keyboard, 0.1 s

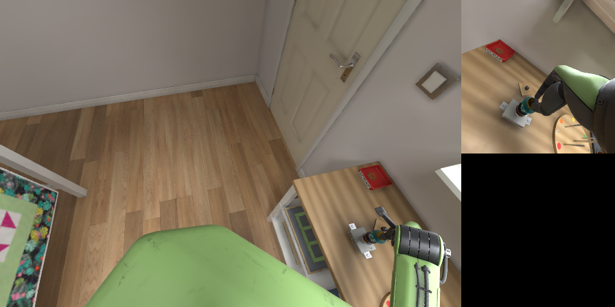R 496 642 81, 0 100 0, 96 0 27, 3, tips 15 33 124, 16 58 125, 6 44 72, -10 41 63. Base. Camera 789, 0 86 51, 100 0 0

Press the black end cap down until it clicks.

> x3
